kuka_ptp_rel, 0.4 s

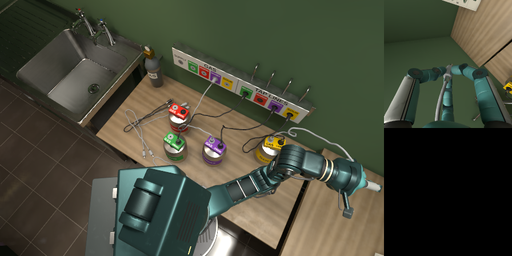R joints -20 57 129 -46 -93 -157, 594 47 628, 82 -8 -56, -42 59 -69, 12, tips 0 -13 149, 14 8 150, -12 7 149. Torso joints 728. Base. Camera 113 -41 1293, 1 41 -91, 100 -8 -2

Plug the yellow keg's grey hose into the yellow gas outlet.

PTP_REL {A1 -0.09, A2 0.29, A3 0.57, A4 -0.24, A5 -0.43, A6 -0.23}
GRIP(42.1)
SET_index({index_x -1.0, index_y -1.0, index_z -1.0})
SET_middle({middle_x 1.0, middle_y 0.0, middle_z -1.0})
